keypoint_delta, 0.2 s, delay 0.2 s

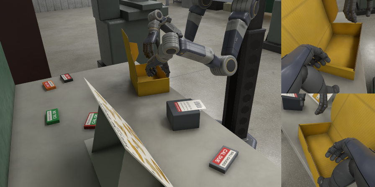R 64 443 1319, 22 96 -18, -56 -2 -83, 48, tips 15 15 124, 21 78 125, 4 78 125, -12 79 122, -28 81 109. L 70 447 1064, 23 92 31, 77 2 -64, 58, tips 15 -11 124, 21 -83 126, 4 -84 125, -13 -84 122, -27 -86 109. Base. Camera 1380, -3 46 89, 100 6 0

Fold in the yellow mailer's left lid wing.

R512509441458507530492508523t500500500i500500500m500500500r500500500l500501500 L497505428512484548483487521t500501500i500499500m500500500r500499500l500499500 B500500500
